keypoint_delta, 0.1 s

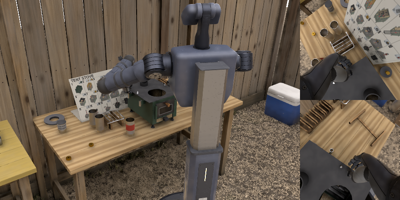R 128 893 1952, -57 78 -25, 59 60 54, 13, tips 16 50 119, 21 81 126, 4 75 125, -12 75 121, -28 77 110. L -121 894 1908, 43 76 49, 66 -63 40, 10, tips 16 -53 120, 21 -81 127, 4 -74 127, -13 -75 122, -28 -78 108. Base. Camera 1836, 0 46 89, 100 -1 0

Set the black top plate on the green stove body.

R504501502502503502497498497t500500500i500495500m500498500r499497501l500493500 L494498496497504496503498500t500500500i500505499m500503499r501504499l500505500 B500500500
